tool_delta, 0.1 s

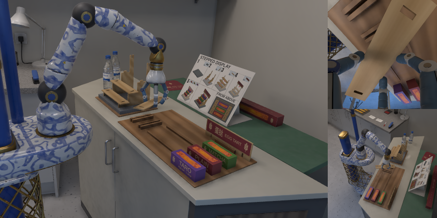R -12 525 1305, 0 99 -12, 89 -5 -45, 63, tips 0 -46 147, 32 19 146, -30 19 147. Base. Camera 675, 2 39 92, 100 -6 0

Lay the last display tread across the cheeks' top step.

R519455474499499483485t500514498i496491498m504491498 B500500500
